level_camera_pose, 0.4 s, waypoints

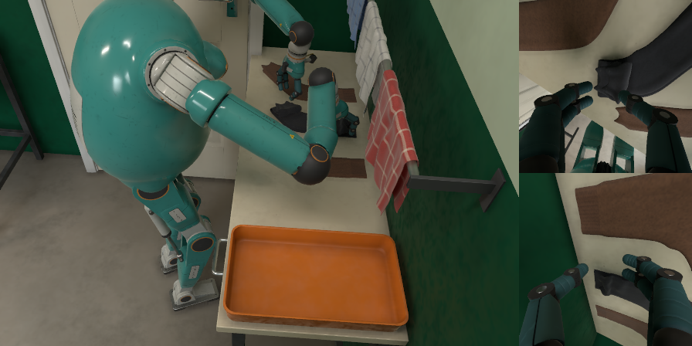R 288 897 1027, 39 91 14, -92 39 5, 49, tips 0 -34 145, 12 32 147, -12 32 147. L 134 890 1229, -8 99 14, 47 16 -87, 36, tips 0 27 145, 12 -26 147, -12 -26 147. Base. Camera 1760, 3 72 69, 100 -4 0
R572724507539591514408539505049t500500500i500500500m500500500 L534723557492599514547516413036t500500500i500500500m500500500 B500500500

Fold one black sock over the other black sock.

L531726561502600497548496412034t500499500i500501499m500501500
